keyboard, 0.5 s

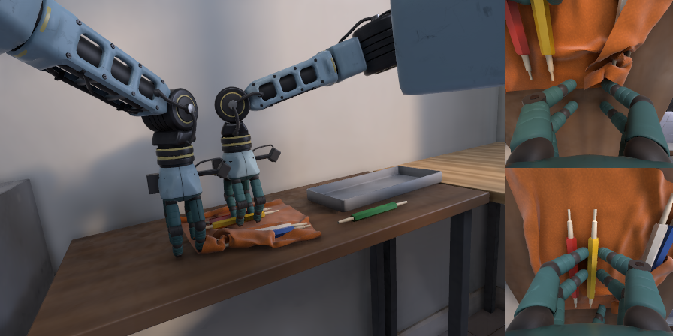R -37 199 559, 0 100 -1, 37 -1 -93, 10, tips 19 -7 131, 19 19 131, -19 18 131, -19 -8 131. L -137 200 464, -3 100 -1, 37 0 -93, 34, tips 19 25 131, 19 -25 131, -19 -25 131, -19 25 131. Base. Camera 216, -2 18 98, 99 11 0

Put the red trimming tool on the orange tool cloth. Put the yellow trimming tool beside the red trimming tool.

R> z12 thumb 0 -12 1 index 0 8 1 middle 0 7 1 ring 0 -11 2 L> index 0 1 -1
